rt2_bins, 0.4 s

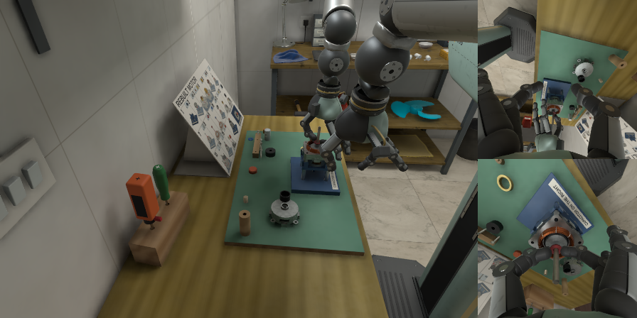R 431 1 983, 5 7 -100, -81 58 0, 12, tips 0 -18 129, 23 83 143, 0 12 131, -23 82 143. L 383 234 1079, 4 -17 -99, 98 21 0, 45, tips 0 32 145, 23 -102 129, 0 -30 146, -23 -102 129. Base. Camera 489 771 1459, 19 -79 -58, -98 -20 -4

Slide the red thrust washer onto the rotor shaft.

0 128 128 128 128 128 128 226 128 124 130 128 128 128 128 134 130 128 128 128 128 128 128 128 128 128 163 128 128 128 128 128 128 128 128 128 128 128 128 128 128 128
